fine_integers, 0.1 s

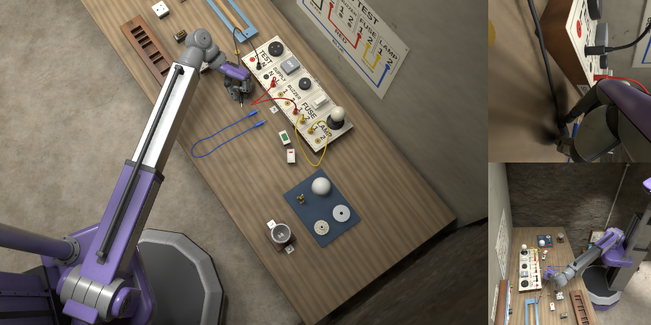R 632 448 15, -20 -63 -75, 96 -28 -2, 5, tips 15 31 122, 16 65 123, 6 36 86, -8 32 79, -18 32 70. Base. Camera 478 -188 1391, 6 29 -96, 93 -37 -6
63246,44827,1485,20834,15824,-7992,465,1516,3084,12170,1554,6482,12260,637,3616,8638,-845,3150,7853,-1802,3232,7025,0,0,0

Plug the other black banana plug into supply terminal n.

63208,44824,1188,20838,15831,-7988,201,1535,3396,12157,1645,6091,12160,573,3636,8654,-853,3076,7775,-1787,3233,7059,13,7,0
